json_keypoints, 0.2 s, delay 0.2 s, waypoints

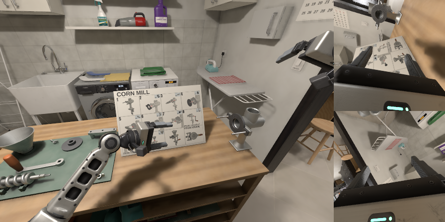R 596 -269 1264, 88 0 -47, 17 93 33, 110. L 497 116 1003, 64 -73 -25, -19 17 -97, 85. Base. Head 14 32. Camera 127 22 1354, 82 20 -53, 24 -97 0
{"right": {"points": [490.6, -269.6, 1320.8, 585.0, -329.5, 1242.5, 607.7, -209.0, 1285.7]}, "left": {"points": [420.6, 202.7, 1033.1, 487.3, 124.5, 951.8, 507.4, 106.7, 1053.5]}, "base": [0.0, 0.0, 0.000], "head": [0.243, 0.558]}

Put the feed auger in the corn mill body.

{"right": {"points": [490.7, -269.5, 1320.8, 585.0, -329.5, 1242.5, 607.8, -209.0, 1285.6]}, "left": {"points": [374.7, 308.2, 1045.0, 425.7, 231.6, 953.0, 463.2, 212.8, 1044.5]}, "head": [0.241, 0.558]}
